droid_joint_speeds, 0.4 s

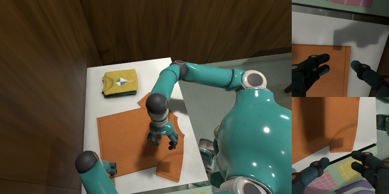R joints 121 23 -50 90 -76 100 86, 378 134 955, -24 23 -94, -96 -21 19, 40, tips 0 -29 145, 12 28 146, -12 28 146. L joints 132 77 -100 85 -71 84 66, 581 316 869, -1 0 -100, 83 56 -1, 39, tips 0 28 145, 12 -28 147, -12 -28 147. Torso joints 331. Base. Camera 362 339 1660, 20 -48 -85, -94 -35 -2

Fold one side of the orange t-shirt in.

[0.27, -0.43, -0.36, -0.14, -0.15, -0.09, -0.26, 0.68, 0.000, 0.000, 0.000, 0.000, 0.000, 0.000, 0.000, 0.000, 0.000, -0.01, 0.00, 0.00, 0.00, 0.00, -0.01, 0.00, 0.69, 0.000, 0.000, 0.000, 0.000, 0.000, 0.000, 0.000, 0.000, 0.000, 0.004, 0.000, 0.000, 0.000]
